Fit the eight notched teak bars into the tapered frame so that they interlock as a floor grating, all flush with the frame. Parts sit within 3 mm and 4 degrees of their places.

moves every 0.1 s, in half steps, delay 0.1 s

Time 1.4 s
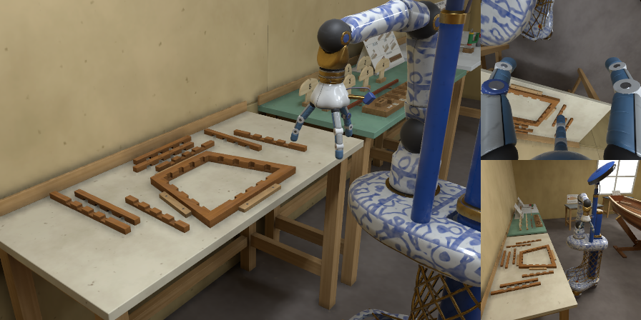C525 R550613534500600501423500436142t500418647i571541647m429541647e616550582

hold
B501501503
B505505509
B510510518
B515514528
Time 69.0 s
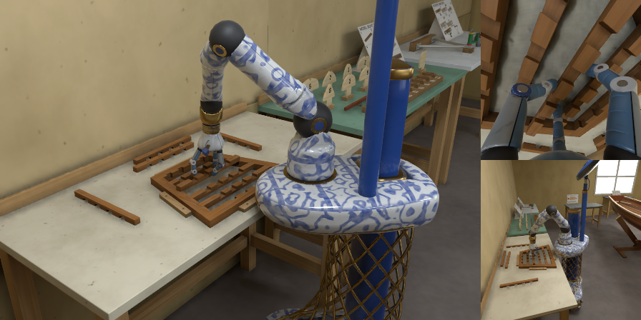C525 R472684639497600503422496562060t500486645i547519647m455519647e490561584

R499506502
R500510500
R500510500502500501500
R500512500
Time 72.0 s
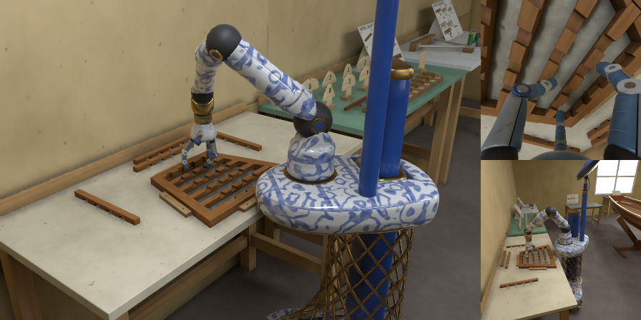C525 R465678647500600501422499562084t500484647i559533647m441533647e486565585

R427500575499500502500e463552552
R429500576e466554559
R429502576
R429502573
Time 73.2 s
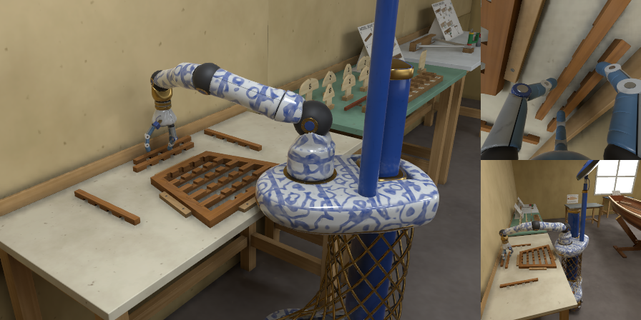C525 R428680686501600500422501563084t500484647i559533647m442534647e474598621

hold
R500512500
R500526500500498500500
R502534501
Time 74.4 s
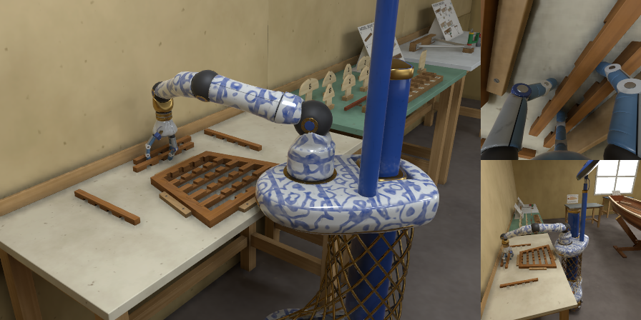C525 R428690685500600500422500562084t500485647i559533647m442534647e473603621

Rt500520494
hold
hold
Ri498496501m502497500
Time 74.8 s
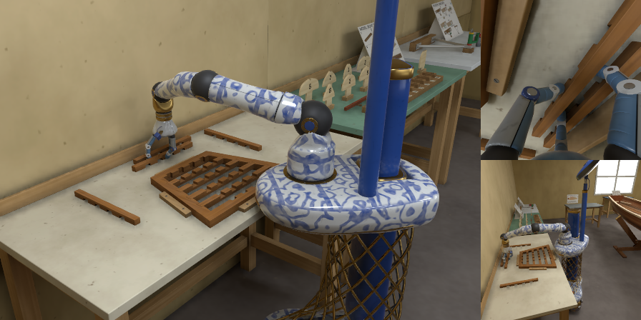C525 R428690685500600500422500562069t500499643i554534646m446533647e473603621

Rt500505497i497493501m503494500
Ri497490501m503491500
Ri496488500m504489499
Ri495487500m504488499
Ri494487500m504488499
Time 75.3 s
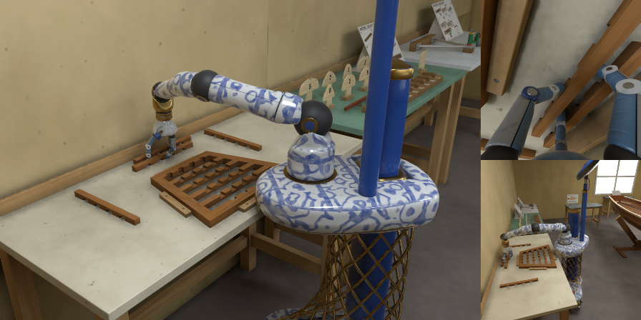C525 R428690685500600500422500562068t500497644i554531647m446531646e473603621

hold
hold
R500490500
R500480500
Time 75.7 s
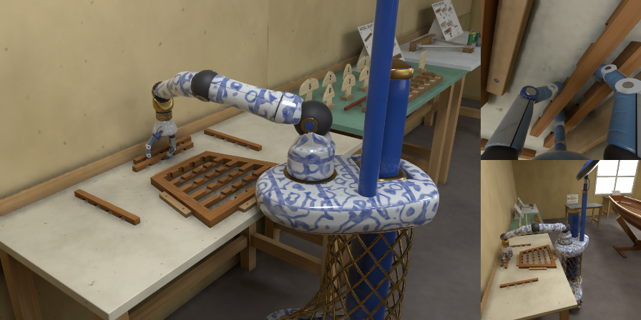C525 R428690685500600500422500562068t500495645i554529647m446528646e473603621

R500470500
R502464497
R512464481500492500500
R521466466500484500500
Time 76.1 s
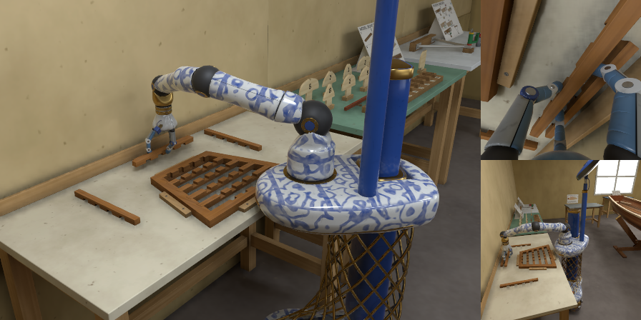C525 R429683685500600500421500562068t500495646i554528647m446528646e473600621

R527478453502476501500
R531490446502470501500
R534496446501466498500
R532498449500466500500e510460454
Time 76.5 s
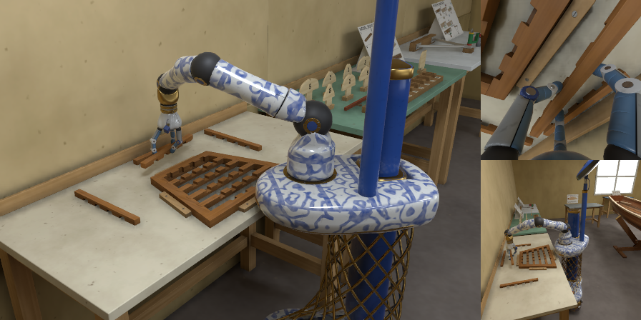C525 R435679674498600501411498545068t500495646i554528647m446528646e474587610

R530500452500466500500
R527500453500464500500
R527500453500464500500
R527498456502466501500
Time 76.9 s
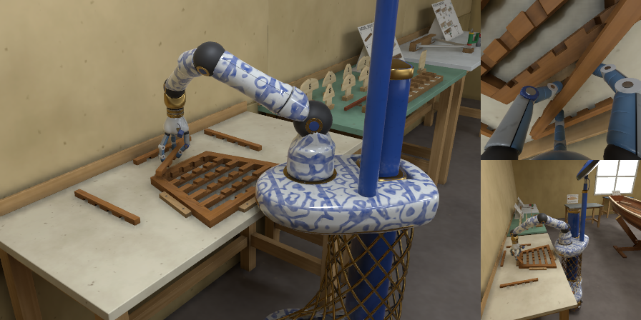C525 R441679663497600501402497519068t500495646i554528647m446528646e477578601

R526498458500466500500
R525498459500466500500
R525500459499464502500
R525498459499464502500
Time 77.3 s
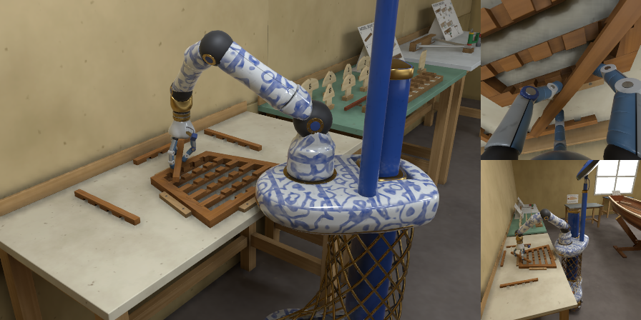C525 R447679654495600501400495491068t500495646i554528647m446528646e482570597

R525498459499466502500e522474488
R525500459500466500500
R525500456500466500500
R527498456497466501500
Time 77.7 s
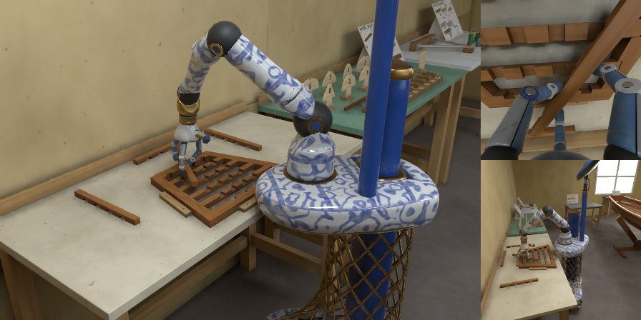C525 R452679644494600499407494465068t500495646i554528647m446528646e488563594

R527498456497466501500
R526500455497464501500
R528500451499464502500
R532500449499466502500
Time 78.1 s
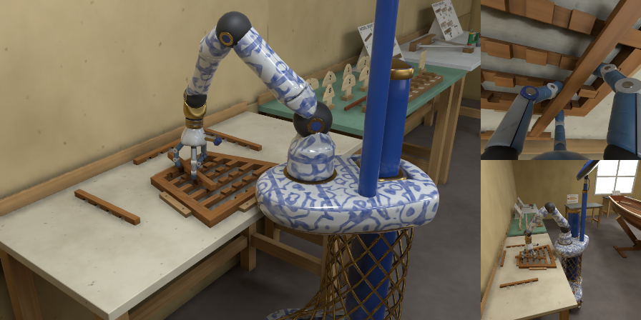C525 R458679634493600496420492441068t500495646i554528647m446528646e494557593

R531502451498470499500
R527506456498474499500
R522510464498480499500
R516510475498488499500e503498495
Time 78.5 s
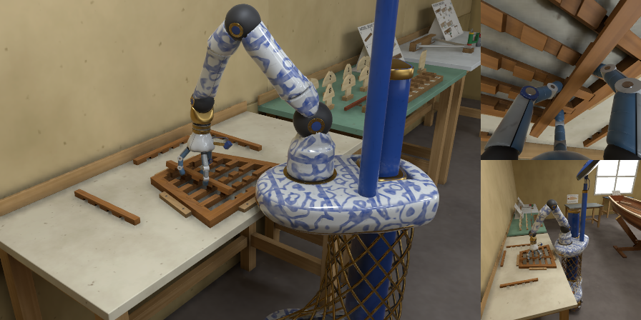C525 R464680624494600494435491425068t500495646i554528647m446528646e500552592

R508506486498494499500e499500494
Re498500499
hold
hold
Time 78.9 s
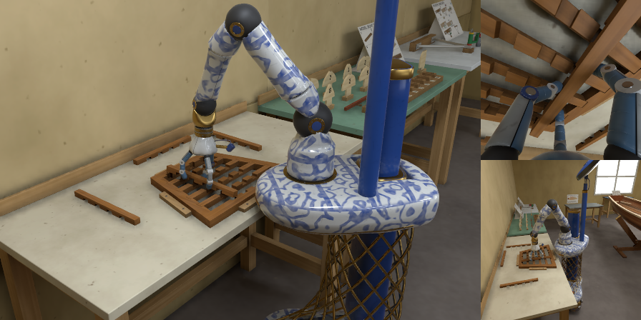C525 R466681621494600493438491422068t500495646i554528647m446528646e501552591

R494500499501500498500
R490502496502500497500
R493504496500500496500
R498506499
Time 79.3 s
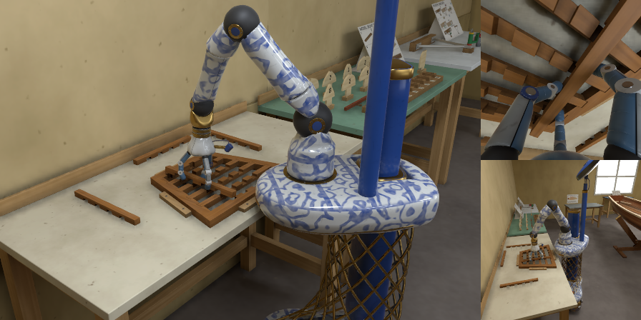C525 R465682621496600494438493422068t500495646i554528647m446528646e499552590

R501506503
R501506503
R501504498
hold
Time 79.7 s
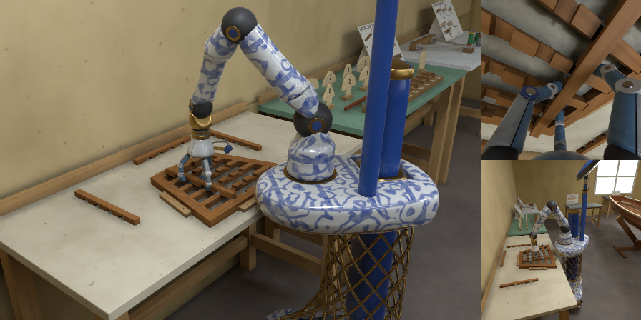C525 R465683621497600494438493422068t500495646i554528647m446528646e498554590

R501500498
R503500499
hold
R502500504
R501500506501500498500
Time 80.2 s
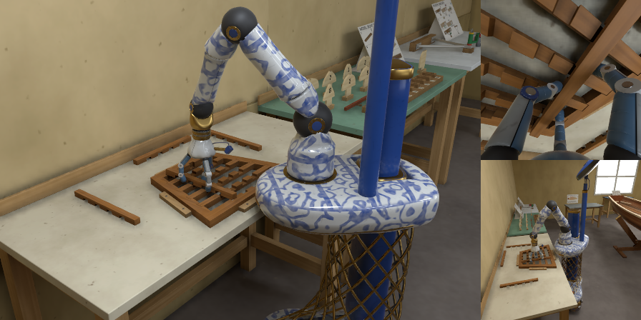C525 R465684620497600494438493422068t500495646i554528647m447528646e498553590

hold
R501500503505500496500
R500500500510500492500
R501502498511500490500
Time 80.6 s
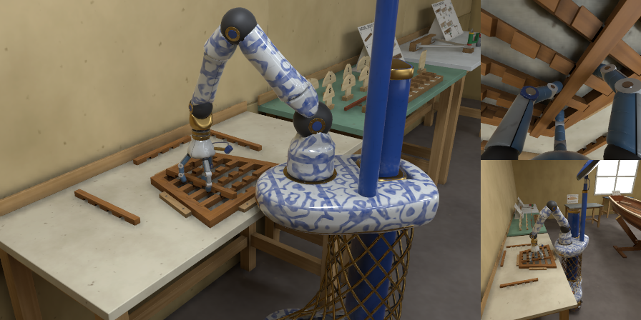C525 R465684621498600495438495422068t500495646i553528647m446528645e497554589

R501502498510500492500
R500504500508500495500
R502508501
R502508501
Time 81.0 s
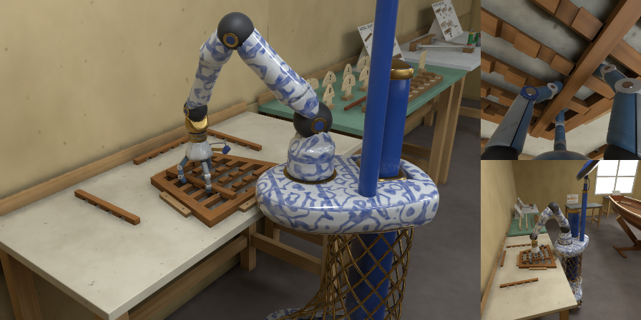C525 R465684621504600502438504422068t500495646i553528647m446528645e495556583

R502508501
R502508501
R499510502
R499510502
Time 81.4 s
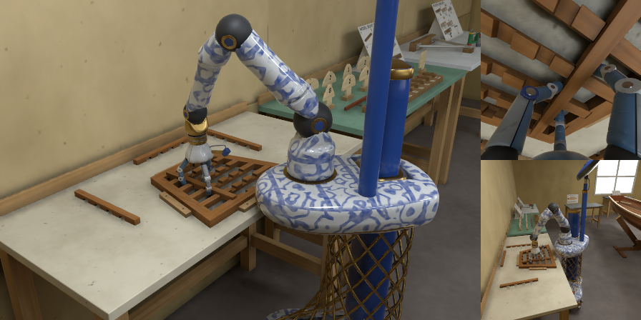C525 R465686620504600503438505422068t500495646i553528647m446528645e494557583

R502508501
R502506501
hold
hold
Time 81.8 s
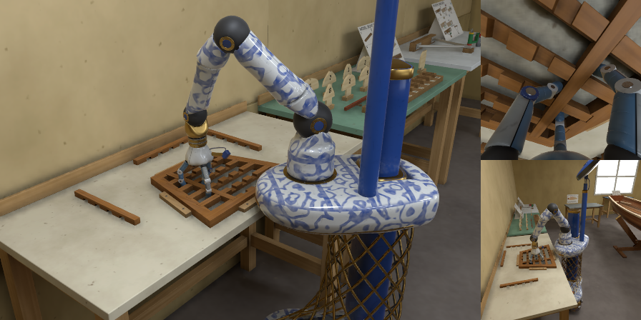C525 R465688621504600503438505422068t500495646i553528647m446528645e493558584

hold
Rt500488500i508505500m492504500
Rt500489498i511506500m489506500
Rt500489498i512507499m488507499
Rt500495500i506504499m493504499
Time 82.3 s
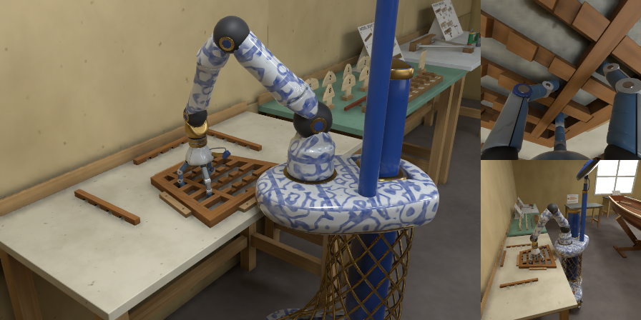C525 R465688621504600503438505422085t500486644i561532647m439532646e493558584

Rt500499502i498500500m502501500
Ri495499500m506499501
Rt500501502i495499500
Rt500501501m504499501
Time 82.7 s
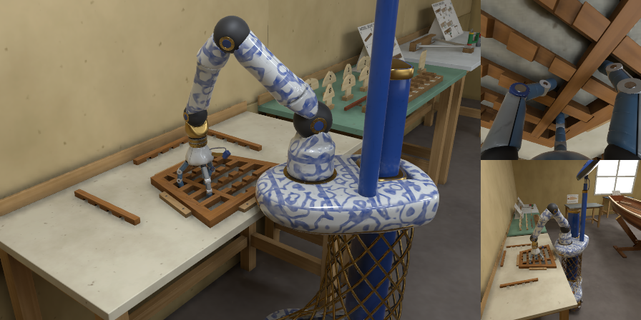C525 R465688621504600503438505422088t500484646i561534647m439534646e493558584

Ri498500500
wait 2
R500490500
R500478500
R501470498
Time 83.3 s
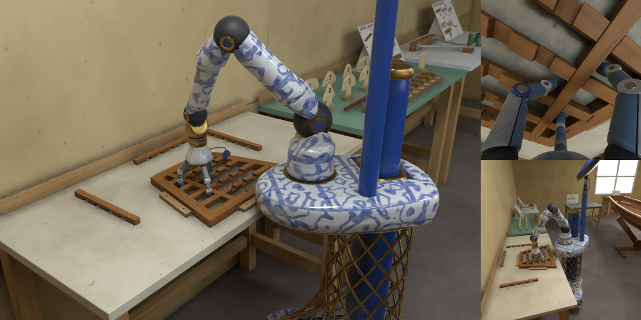C525 R465687621504600503438505422084t500485647i558534646m442533646e493558584

R495466497
R476466492e511494479
R454470483e500504474
R430482473498500499500e484518476
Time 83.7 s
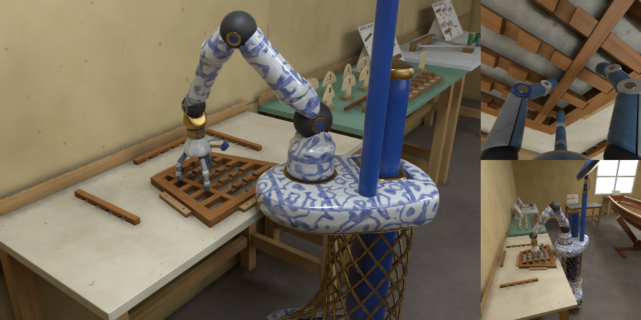C525 R463680620504600503438504422084t500485647i558534646m442533646e497555581

R413494469497500501500e470530477
R403500466
R403500463498500503500
R403500466
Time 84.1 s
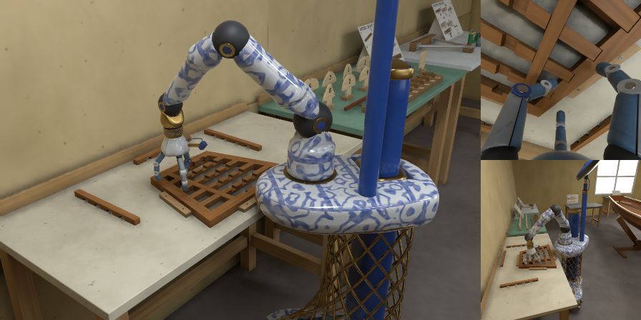C525 R445678613504600502438504422084t500485647i558534646m442533646e491561576

R403500466500500504500
R402500465499500506500e462550488
R402500465
R402500465498500503500
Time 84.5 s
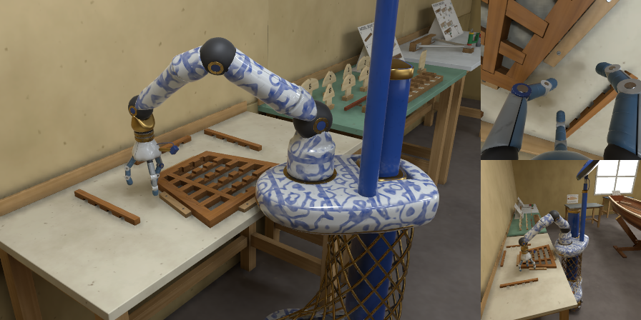C525 R423677606503600501438503422084t500485647i558534646m442533646e483571573

R403502466498500503500
R412504471
R426506475497500505500
R446508481
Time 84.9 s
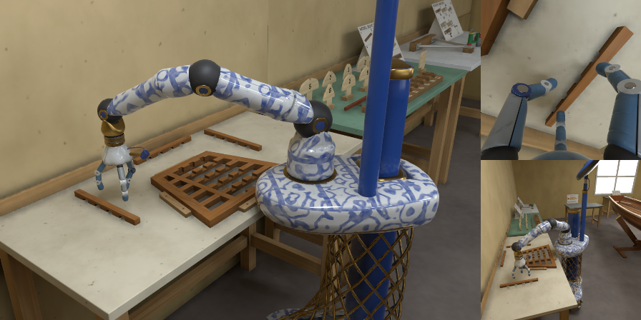C525 R402678598502600501438502422084t500485647i558534646m442533646e474586575

R464510489
R482508496
hold
hold
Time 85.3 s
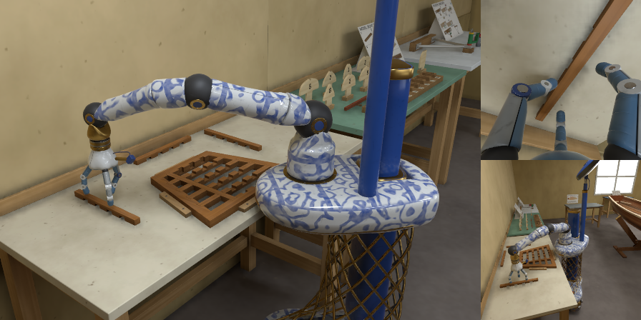C525 R394680595501600500437500422084t500485647i558534646m442533646e470595578

hold
R497512498501498498500
R496526495
R497534498503500499500
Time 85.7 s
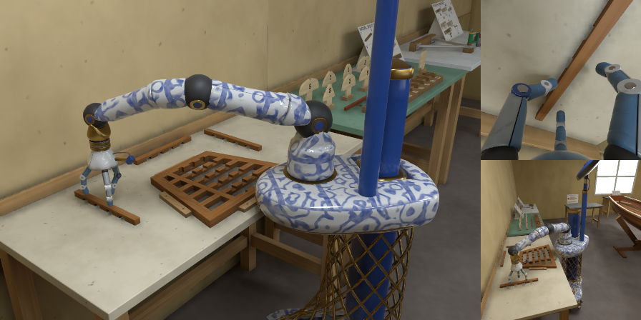C525 R393681595501600500438500422084t500485647i558534646m442533646e470596578

R498536499
R498528499500500500500
R500520500
R502512501
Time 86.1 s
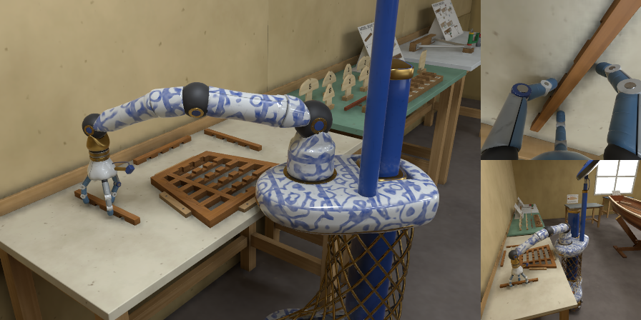C525 R393688594501600501438502422084t500485647i558534646m442533646e468601578

hold
hold
hold
Rt500514496i495497500m505498500
hold
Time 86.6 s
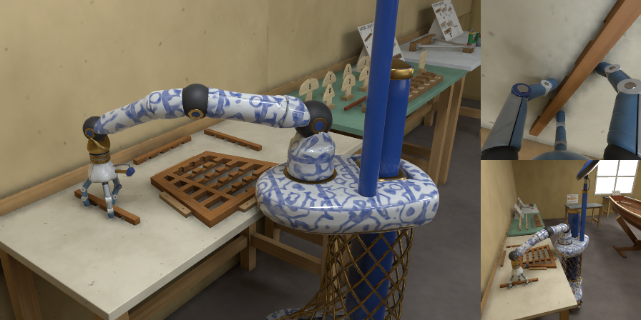C525 R393690595501600501438502422084t500485647i558534646m442533646e468602578

hold
Rt500506498
Rt500507497i498498501m502498501
Rt500509496i497497501m503496501
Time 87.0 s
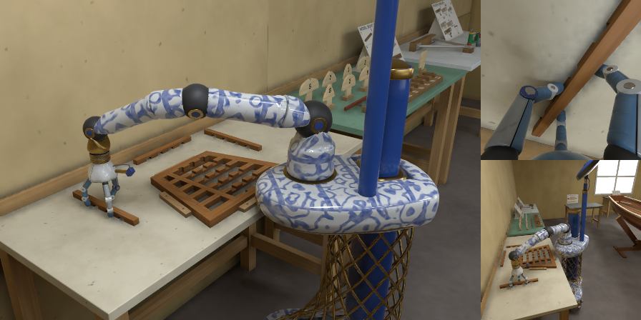C525 R393690595501600501438502422070t500497644i554532646m446532646e468602578

Ri496496501m503494501
Rt500507497i495494501m504492501
Rt500505498i495492501m505490501
Rt500503498i495490500m505489500
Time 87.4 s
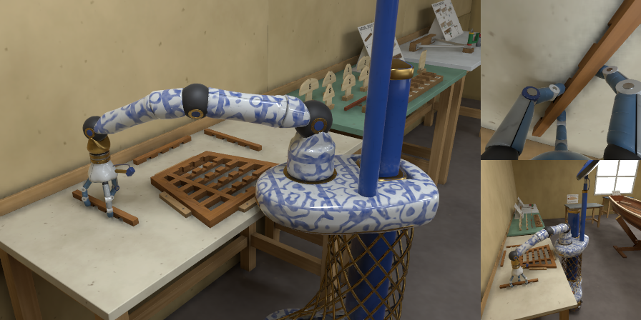C525 R393690595501600501438501422069t500499643i554533647m446533647e468602578

hold
hold
R500490500
R500480500e503496492
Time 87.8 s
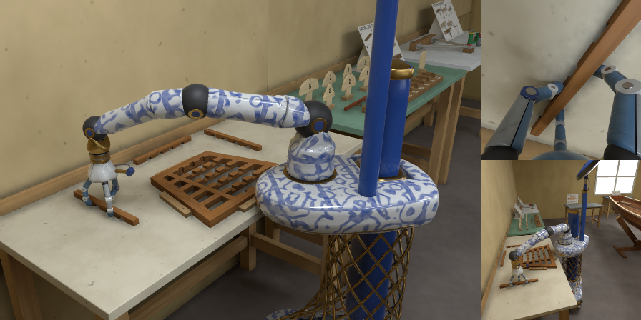C525 R393690594501600501438501422068t500496645i553530647m447529647e468602578

R500470500e504490493
R504464500
R523462512
R543466522499500502500
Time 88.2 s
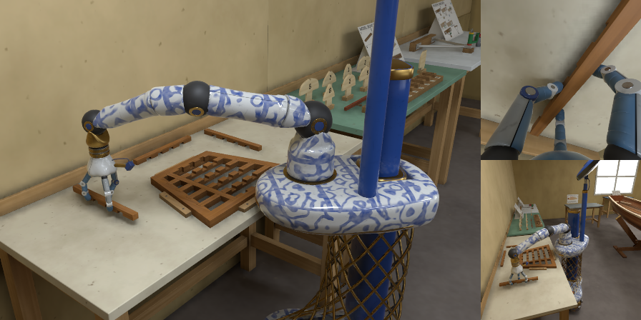C525 R393684595501600501438501422067t500495645i553529647m447528647e469599577

R567478532
R588490540497500501500
R595496545496500502500
R596498546496500502500e540432508
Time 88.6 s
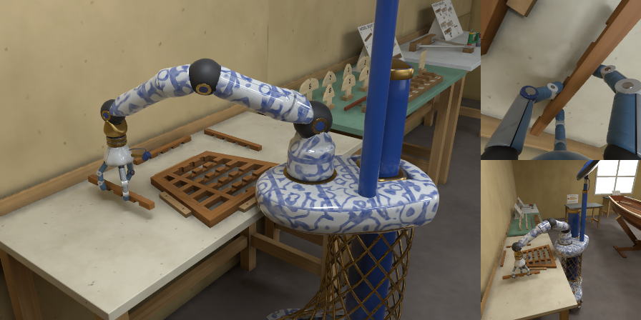C525 R407679601499600499438499422067t500495645i552529647m447528647e476581575

R596500546497500501500e537442513
R596500546497500501500e537444523
R598498547496500502500e539448531
R597498548496500502500e539454536
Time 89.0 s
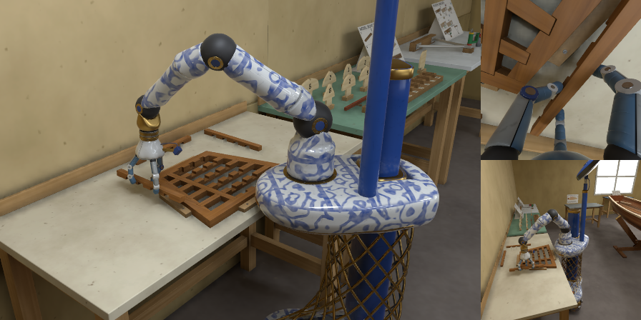C525 R429679611496600496438495422067t500495645i552529647m447528647e486566579

R595500547494500501500e537458539
R595500547494500501500
R595500547497500501500
R595500545497500501500
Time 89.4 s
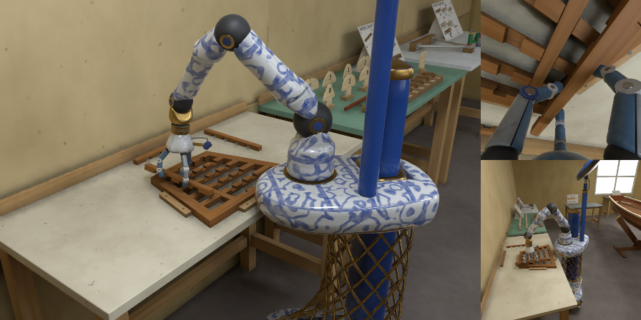C525 R450679621493599492439490422067t500495645i552529647m447528647e495556588

R583502540497500501500
R570504534497500501500
R552508526
R536512518
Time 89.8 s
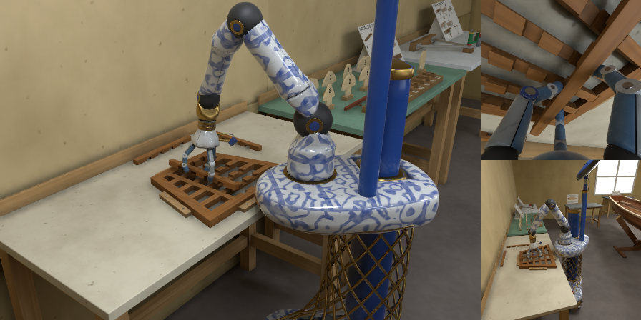C525 R469679630491599490439487422067t500495645i552529647m447528647e502551598

R518508509
hold
hold
hold
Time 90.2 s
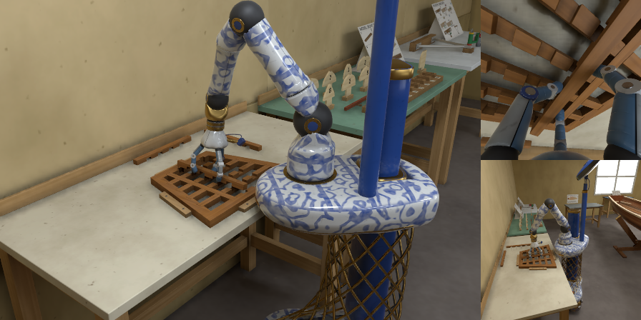C525 R474681632492599490439487422067t500495645i552529647m447528647e503551601

R498500499504500498500
R498502496505498496500e488504478
R498506496505500496500e486506484
R498508499e492506497
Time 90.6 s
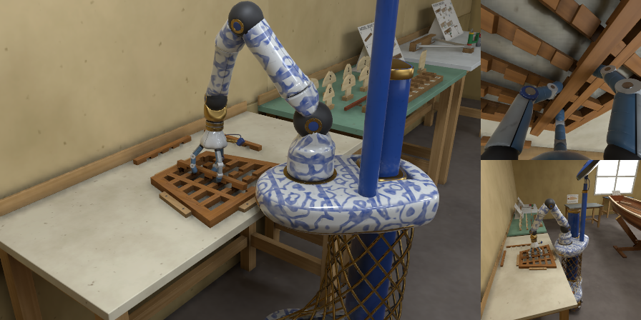C525 R474681632493599492439489421067t500495645i552529647m447528647e502551599

R500506500500500500500e496504502
R500506500
R501504498
hold
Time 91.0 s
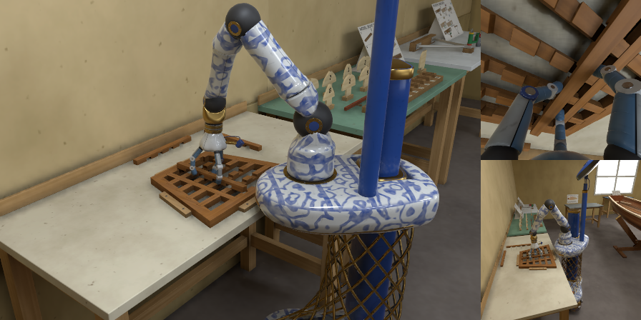C525 R473683632494600493439491421067t500495645i552529647m447528647e500552599

R504502498498500499500
hold
hold
R501498503
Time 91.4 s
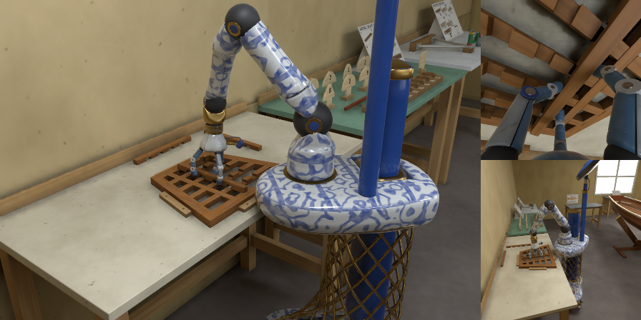C525 R474684632495600492439490422067t500495645i552529647m447528647e500552599

R501500506501500498500
hold
R502500501505500496500
R501500498510500492500
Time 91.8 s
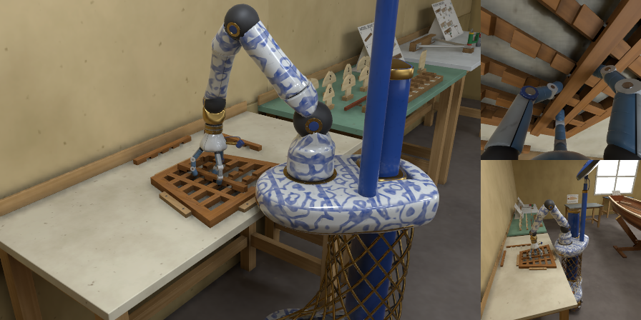C525 R474684632496600493439492421067t500495645i552529647m447529647e500553599

R499502497512500491500
R499502497511500493500
R500504500
R500506500501500498500
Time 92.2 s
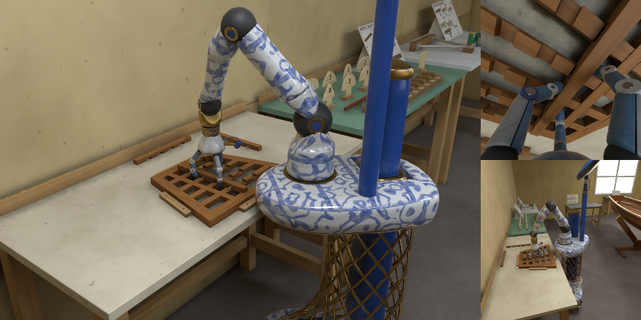C525 R474684632501600501439501421067t500495645i552530647m447529647e498554593

R500506500
R500508500
R500508500
R500508500
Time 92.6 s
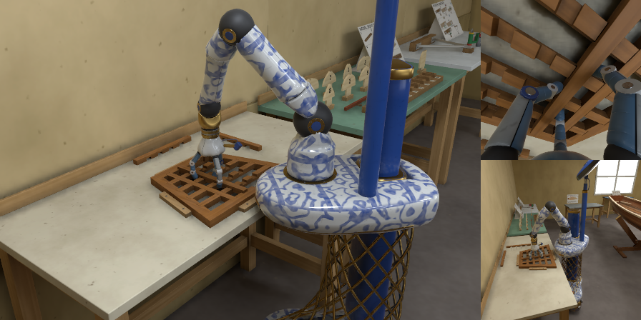C525 R474686632502600501439502421067t500496645i552530647m447529647e496555593

R500510500
R500508500
R500504500
hold
